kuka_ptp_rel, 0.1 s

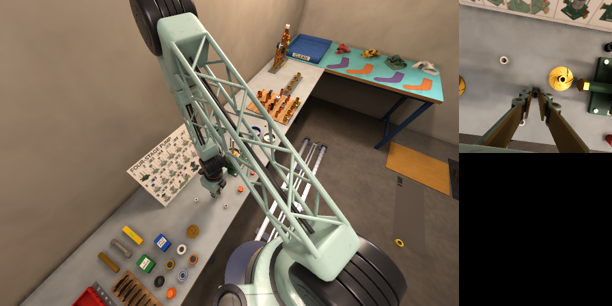R joints -34 63 137 0 -20 -21, 428 267 827, 0 0 -100, 82 -58 0, 18. Torso joints 343. Base. Head -2 55. Camera 52 207 1761, 58 -2 -82, -4 -100 0

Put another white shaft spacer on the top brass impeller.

PTP_REL {A1 0.01, A2 -0.38, A3 0.20, A4 -0.01, A5 0.16, A6 0.00}
GRIP(12.8)
